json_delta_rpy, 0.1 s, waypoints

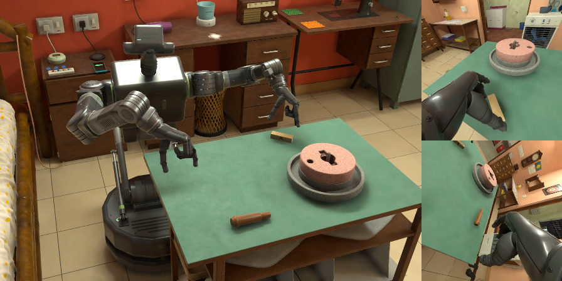R 699 2 208, 40 6 -91, 1 100 7, 50, tips 15 2 124, 15 91 125, 6 43 74, -10 40 66, -21 39 60. L 344 497 84, 40 -34 -85, -66 -75 -1, 72, tips 15 12 123, 15 -106 124, 6 -43 74, -10 -40 66, -21 -39 60. Base. Camera 1771 -213 1015, -80 23 -55, 26 96 2

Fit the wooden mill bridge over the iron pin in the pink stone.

{"right": {"position": {"x": 0.7, "y": 1.0, "z": 0.0}, "rotation": {"roll": 0.0, "pitch": 0.1, "yaw": 0.0}, "thumb": {"thumb_x": 0.0, "thumb_y": 0.7, "thumb_z": 0.7}, "index": {"index_x": 0.8, "index_y": -1.6, "index_z": -0.8}, "middle": {"middle_x": 0.2, "middle_y": -0.1, "middle_z": -0.1}, "ring": {"ring_x": -0.1, "ring_y": -1.1, "ring_z": -1.1}, "little": {"little_x": 0.3, "little_y": 0.0, "little_z": 0.0}}, "left": {"position": {"x": -7.6, "y": 5.3, "z": -25.9}, "rotation": {"roll": -0.9, "pitch": -0.3, "yaw": 1.9}, "grip": 0.74, "thumb": {"thumb_x": 0.0, "thumb_y": 0.1, "thumb_z": 0.4}, "index": {"index_x": 0.1, "index_y": 0.3, "index_z": 0.4}, "middle": {"middle_x": 0.0, "middle_y": -0.3, "middle_z": -0.9}, "ring": {"ring_x": -0.1, "ring_y": -0.1, "ring_z": -0.9}, "little": {"little_x": -0.6, "little_y": -0.9, "little_z": -0.5}}, "base": {"forward": 0.1, "left": -0.3, "turn_left": 0.0}}
